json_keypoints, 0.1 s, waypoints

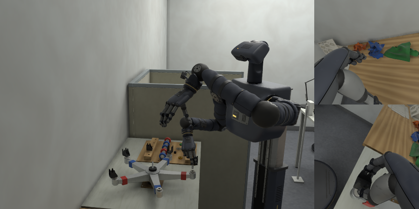R 250 -206 916, -18 13 -97, 56 83 0, 25, tips 14 26 124, 23 66 125, 6 66 125, -10 43 56, -22 42 51. L 546 95 1280, 0 0 -100, -100 0 0, 96, tips 15 12 123, 21 -106 124, 4 -106 125, -13 -107 122, -28 -104 102. Base. Camera 1134 1150 1672, -42 -87 -26, -90 43 0
{"right": {"points": [271.9, -221.2, 1033.2, 237.2, -224.1, 916.2, 262.5, -187.1, 916.4], "thumb": [14.3, 26.0, 124.0], "index": [22.8, 65.7, 125.4], "middle": [5.6, 65.9, 125.4], "ring": [-9.9, 43.3, 55.6], "little": [-22.0, 41.8, 50.6]}, "left": {"points": [546.0, 95.1, 1399.7, 487.9, 95.1, 1279.7, 603.9, 95.1, 1279.6], "thumb": [15.1, 12.0, 123.1], "index": [21.1, -105.7, 124.2], "middle": [4.0, -106.2, 125.3], "ring": [-12.5, -106.9, 121.5], "little": [-28.1, -104.4, 102.2]}, "base": [0.0, 0.0, 0.000]}

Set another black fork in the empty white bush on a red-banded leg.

{"right": {"points": [270.5, -222.2, 1021.5, 240.0, -219.0, 904.5, 257.2, -193.8, 904.7], "thumb": [17.8, 59.5, 111.1], "index": [20.9, 47.5, 119.3], "middle": [5.2, 48.8, 118.2], "ring": [-10.0, 43.5, 55.5], "little": [-21.6, 41.9, 50.6]}, "left": {"points": [545.9, 95.6, 1399.6, 487.9, 95.6, 1279.7, 603.9, 95.6, 1279.6]}, "base": [0.1, 0.0, 0.000]}
